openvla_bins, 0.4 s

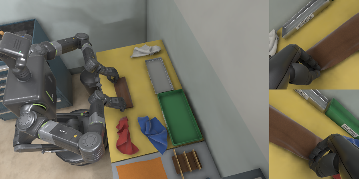R -98 108 1133, 5 48 87, 98 -21 6, 0, tips 16 42 122, 21 56 125, 4 55 125, -13 52 122, -28 54 109. L -144 -56 1236, 7 54 84, -97 23 -7, 0, tips 16 -42 124, 22 -54 126, 4 -52 125, -13 -51 122, -28 -53 109. Base. Camera 1037, -6 -51 -86

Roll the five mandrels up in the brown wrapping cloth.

125 129 128 128 128 128 64 127 120 129 128 133 128 129 133 129 128 136 128 128 137 128 125 128 127 128 128 128 70 127 144 131 128 116 128 128 121 129 128 122 127 128 120 128 128 128 128
